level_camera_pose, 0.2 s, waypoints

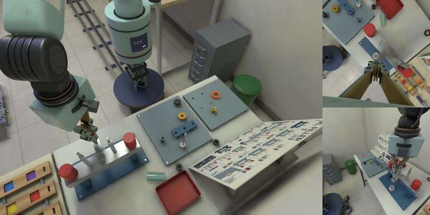R -236 580 270, 0 100 0, -34 0 -94, 0. Base. Camera 764, 0 83 56, 100 0 0
R441645318500600500466500406000 B500500500

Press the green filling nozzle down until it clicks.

R441646318
